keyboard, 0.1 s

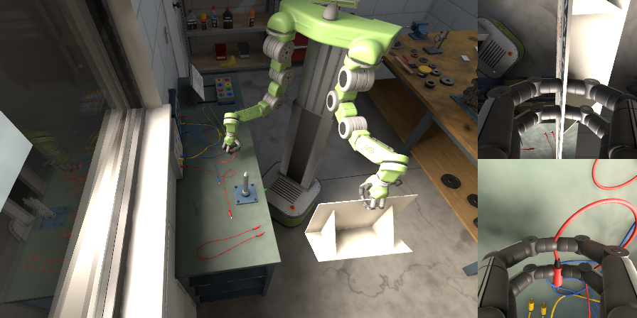R -46 1191 1022, 0 100 0, -82 0 -57, 0, tips 19 -5 128, 18 4 128, -18 10 128, -18 -11 128. L 532 964 546, 0 100 -1, 10 -1 -100, 0, tips 18 13 129, 18 -2 128, -18 -2 129, -18 13 130. Base. Camera 1250, -1 78 63, 100 1 0

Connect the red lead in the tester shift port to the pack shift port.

R> a18 r14 s10 q6
